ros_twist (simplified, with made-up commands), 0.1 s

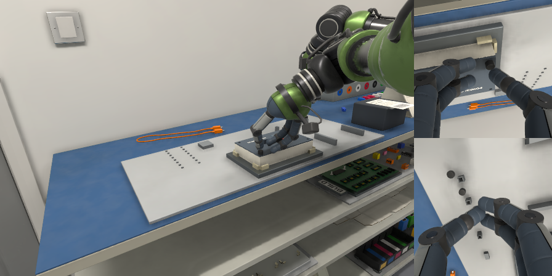R 474 -98 105, 0 0 -100, -99 14 0, 0, tips 0 -6 145, 12 3 146, -12 3 146. L 314 213 79, 46 11 -88, 16 96 21, 15, tips 0 16 146, 12 -17 147, -12 -15 146. Base. Camera -104 566 308, 84 -41 -36, -46 -89 -7

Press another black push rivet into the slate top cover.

right_twist: {linear: {x: 0.000, y: 0.000, z: 0.000}, angular: {x: 0.00, y: 0.00, z: 0.00}}
right_gripper: {position: 0.000}
right_thumb: {thumb_x: 0.000, thumb_y: 0.000, thumb_z: 0.000}
right_index: {index_x: 0.000, index_y: 0.000, index_z: 0.000}
right_middle: {middle_x: 0.000, middle_y: 0.000, middle_z: 0.000}
left_twist: {linear: {x: 0.006, y: -0.014, z: -0.010}, angular: {x: -0.05, y: 0.27, z: 0.03}}
left_gripper: {position: 0.014}
left_thumb: {thumb_x: 0.000, thumb_y: 0.000, thumb_z: 0.000}
left_index: {index_x: 0.000, index_y: 0.000, index_z: 0.000}
left_middle: {middle_x: 0.000, middle_y: 0.000, middle_z: 0.000}
cmd_vel: {linear: {x: 0.000, y: 0.000}, angular: {z: 0.00}}
